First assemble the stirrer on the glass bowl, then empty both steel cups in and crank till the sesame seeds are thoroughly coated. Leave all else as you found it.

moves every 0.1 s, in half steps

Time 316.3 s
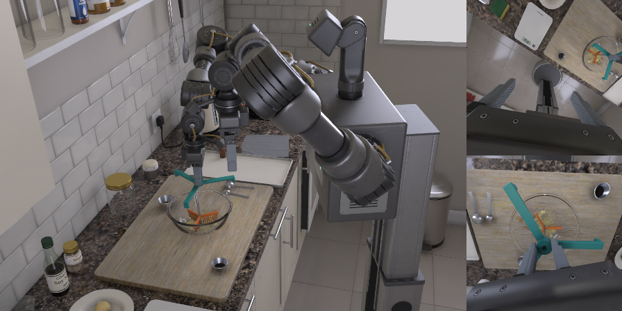C528 R461717605500600500496500400028e475624659 L490653526500600500497500600110e509582465

R480540502
R482546503
R490540501
R500532500
R504528498
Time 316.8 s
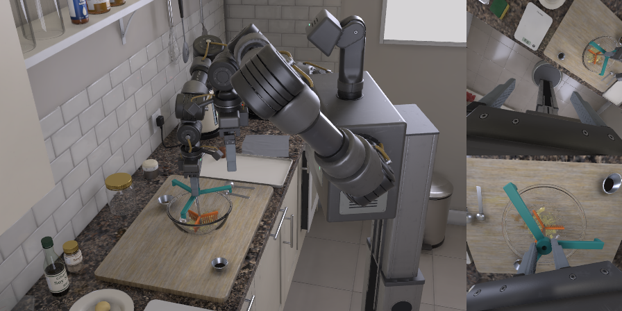C528 R458728605501600500496500400028e473631658 L489653526500600500497500600110e509582465

R508528499
R510532497
R508532497
R506532499
R502528500
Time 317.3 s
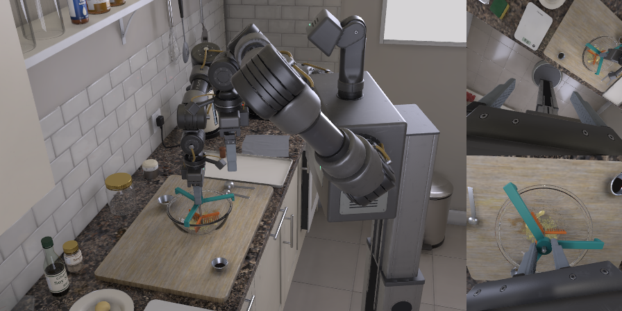C528 R460735605501600500496500400028e471637657 L490653526500600500497500600110e509582465

R502526500
R502516500
R502506500500500500522
hold
hold
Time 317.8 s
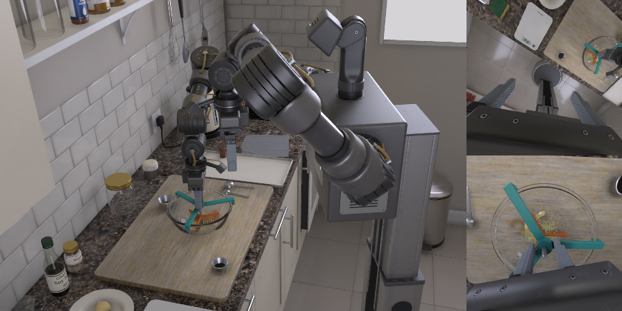C528 R460738605500600500496500400036e471639657 L490653526500600500497500600110e509582465

hold
hold
hold
hold
hold
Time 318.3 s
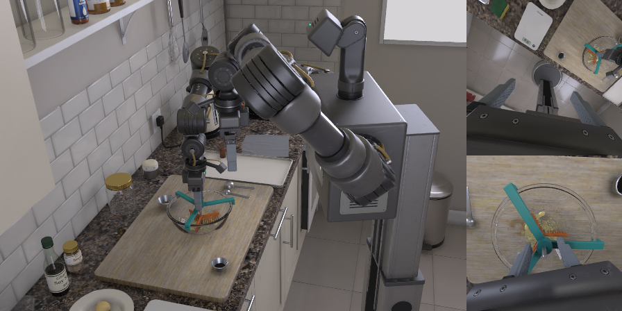C528 R460738605501600500496500400050e471639657 L490653526500600500497500600110e509582465

hold
hold
hold
hold
R500472500e506472504
